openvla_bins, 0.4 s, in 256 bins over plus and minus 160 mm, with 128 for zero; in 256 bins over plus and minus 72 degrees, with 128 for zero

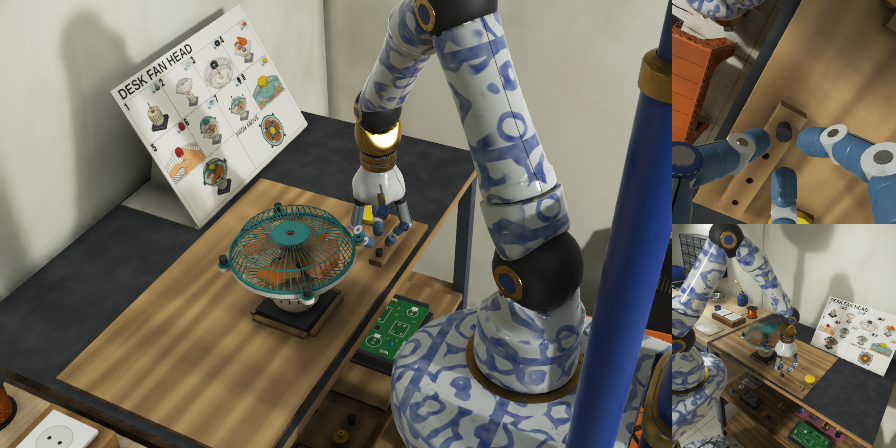R 75 20 1432, 4 80 60, -89 -25 39, 22, tips 0 -19 147, 17 9 147, -16 9 146. Base. Camera 960, -4 -79 -61

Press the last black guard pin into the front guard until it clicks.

128 131 130 128 128 128 40 128 128 128 128 128 128 128 128 128 128 128 128
